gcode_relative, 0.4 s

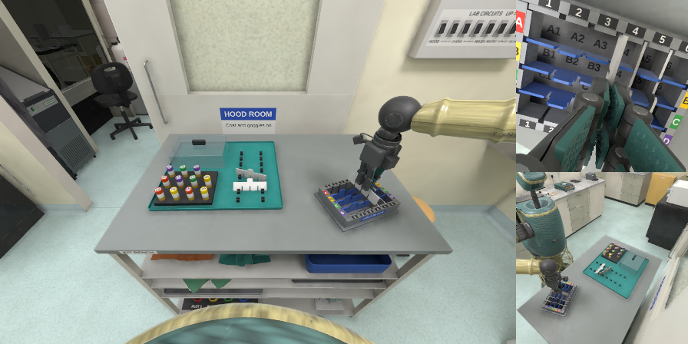R 641 -240 109, 1 0 -100, 51 -86 0, 2. Head 11 42. Camera 133 15 554, 73 14 -66, 19 -98 0

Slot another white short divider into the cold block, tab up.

G91 G1 X1.9 Y0.7 Z-30.3 A-0.5 B-0.1 C0.0 S0.0
